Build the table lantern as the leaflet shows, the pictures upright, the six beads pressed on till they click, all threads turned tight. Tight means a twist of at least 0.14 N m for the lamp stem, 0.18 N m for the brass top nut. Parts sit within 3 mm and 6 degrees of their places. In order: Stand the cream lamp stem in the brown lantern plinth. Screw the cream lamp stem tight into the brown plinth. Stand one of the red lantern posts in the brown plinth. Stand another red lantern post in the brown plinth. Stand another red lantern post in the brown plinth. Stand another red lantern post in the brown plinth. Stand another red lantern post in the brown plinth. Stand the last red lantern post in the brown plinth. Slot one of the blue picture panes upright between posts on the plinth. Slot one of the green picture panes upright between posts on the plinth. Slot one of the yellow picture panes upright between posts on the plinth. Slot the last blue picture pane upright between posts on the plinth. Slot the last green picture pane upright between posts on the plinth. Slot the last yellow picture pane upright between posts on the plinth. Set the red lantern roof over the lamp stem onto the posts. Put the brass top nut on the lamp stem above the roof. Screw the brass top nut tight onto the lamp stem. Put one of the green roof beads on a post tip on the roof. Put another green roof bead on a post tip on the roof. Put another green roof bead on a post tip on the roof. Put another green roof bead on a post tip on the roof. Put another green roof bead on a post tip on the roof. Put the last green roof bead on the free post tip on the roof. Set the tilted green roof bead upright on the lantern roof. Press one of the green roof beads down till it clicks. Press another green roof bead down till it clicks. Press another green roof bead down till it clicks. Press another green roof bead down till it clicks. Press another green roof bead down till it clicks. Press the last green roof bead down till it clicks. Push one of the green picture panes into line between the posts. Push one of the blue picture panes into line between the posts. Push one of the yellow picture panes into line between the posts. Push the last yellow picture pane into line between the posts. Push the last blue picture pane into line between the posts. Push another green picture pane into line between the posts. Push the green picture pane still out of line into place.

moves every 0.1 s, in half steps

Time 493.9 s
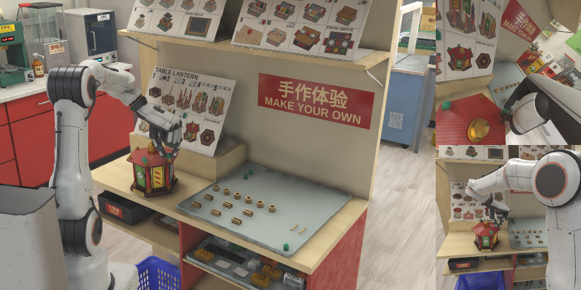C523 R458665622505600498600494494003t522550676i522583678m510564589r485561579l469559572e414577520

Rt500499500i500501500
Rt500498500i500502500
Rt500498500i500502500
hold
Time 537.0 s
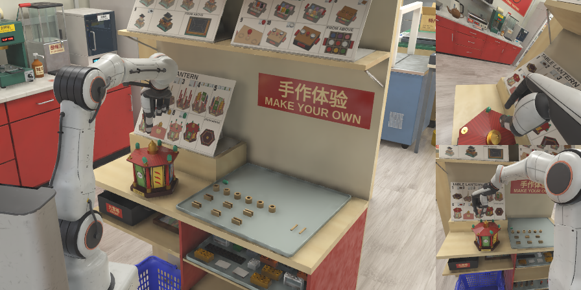C523 R440649646488599505481493598008t521546676i522587678m509562605r486557593l470555585e421576517

R586522484503534517500t501505499i501494499m500500498r500500498l500500498
R585528483503532517500t500499500i500499500m500500501r500500501l501500500
R585530481503532515500t500503499i500497499m500499499r500500499l500500499
R583530481503532515500t499499501i499503501m500500501r500500501l500500501
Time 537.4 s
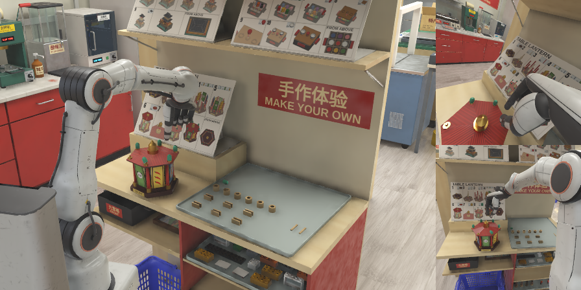C523 R458655643477597511507490599004t522548676i522583677m509562604r486557593l470556584e424577516

R583530481503534515500r500500501
R583530481503534515500
R581532483503532515500i500501500
R583530483503532515500
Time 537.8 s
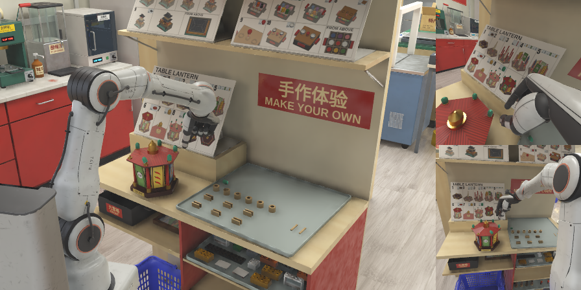C523 R476662640468592521533490594006t521547677i522586678m509562605r486557594l469555585e429578516

R583530481501534514500
R581530481502534513500
R579530482504532513500
R579532482503532515500
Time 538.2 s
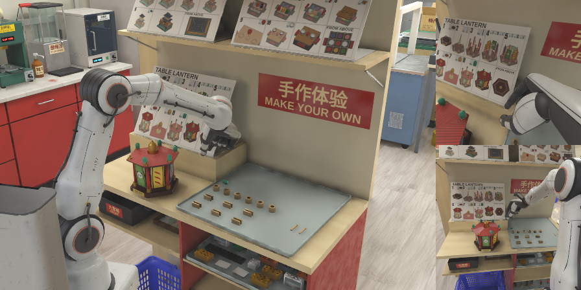C523 R494669637463588531556494583006t521547677i522586678m509562605r486557594l469555585e435579518

R579536482503534515500
R577548482503532515500
R566566484504528513500
R549580489502522509500
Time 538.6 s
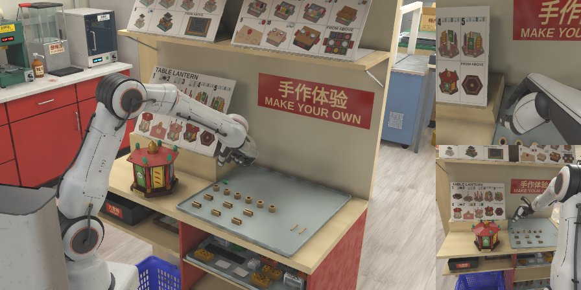C523 R510681634461582542573500568006t521547677i522586678m509562605r486557594l469555585e443583521

R528578493501514504500
R511558496
R500534498
R496514499
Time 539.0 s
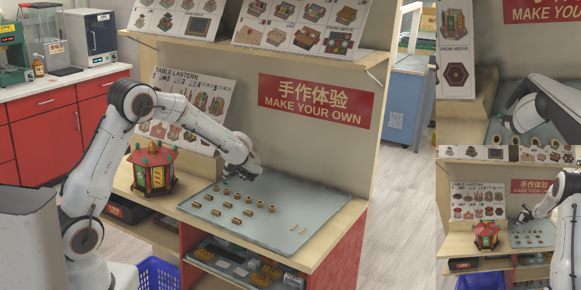C523 R513692633462581543576501565006t521547677i522586678m509562605r486557594l469556585e449587525

R496504499
hold
hold
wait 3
R496498499
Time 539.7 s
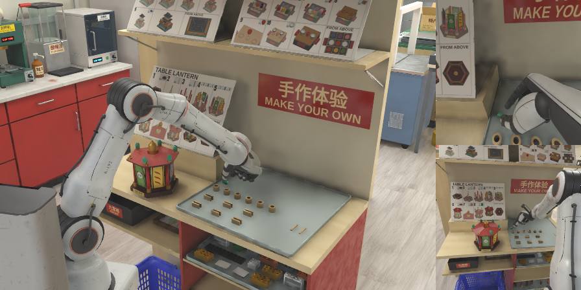C523 R513693634462582543576501565006t521547677i522586678m509562605r486557594l469556585e449587525

hold
hold
hold
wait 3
R490502508500504500500
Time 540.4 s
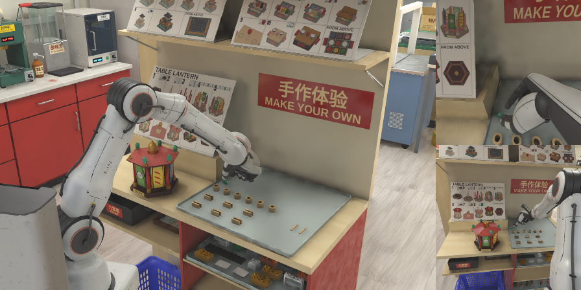C523 R513693634462582544576501565006t521547677i522586678m509562605r486557594l469556585e449587525

R481510517500508500500
R483518513
R491522506
R498514500500502500500
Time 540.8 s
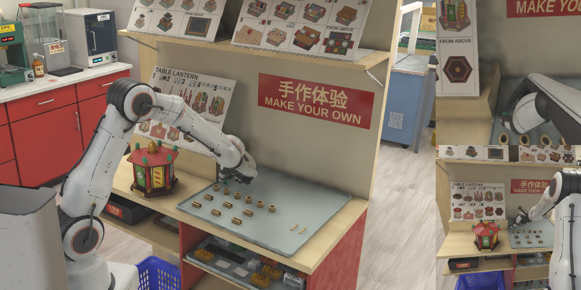C523 R510697637463582544578501562006t521547677i522586678m509562605r486557594l469556585e448587527

R498504498
hold
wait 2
R498500500
R498502500
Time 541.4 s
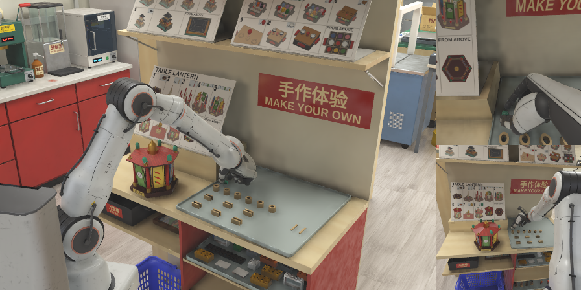C523 R510697637464582545579501562006t521547677i522586678m509562605r486557594l469556585e448588527

R500504498
R500502498
R498502498
R498502498
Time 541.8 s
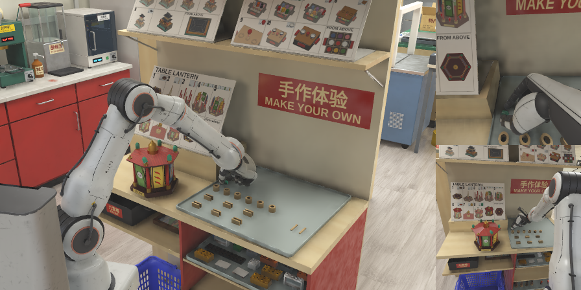C523 R510698637464582545578501562006t521547677i522586678m509562605r486557594l469556585e449588528

R498504498
R498502500
R498504500
R498504498
